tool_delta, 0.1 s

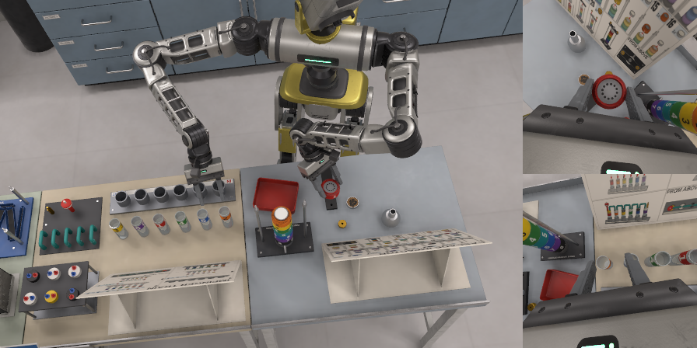R -269 1455 716, 13 82 -56, -98 0 -22, 52. L 90 1455 741, 37 82 -44, -77 1 -63, 57. Base. Camera 1625, -7 88 48, 100 8 0

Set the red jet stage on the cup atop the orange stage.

R500499500 L497537472488500516490 B500500500
